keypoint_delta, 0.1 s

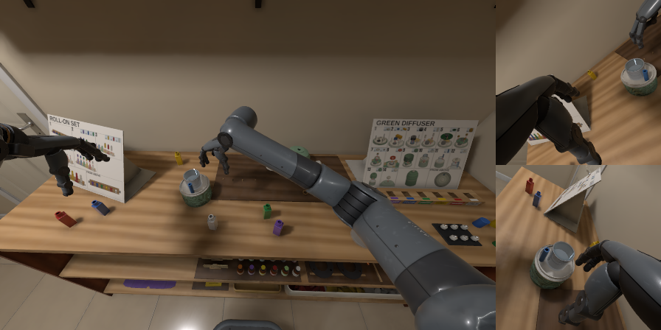R -119 429 451, -2 100 -7, -87 2 49, 80, tips 17 -2 123, 28 95 125, 6 95 125, -13 40 67. L -417 312 306, -1 100 0, -3 -1 -100, 96, tips 17 13 122, 29 -106 123, 6 -107 125, -18 -107 121. Base. Head 2 43. Camera 603, 0 68 73, 100 0 0

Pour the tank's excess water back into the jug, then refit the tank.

R444500500509501518499500496t500500500i500500500m500500500r500500500 L500500500500500500500500500 B500500500
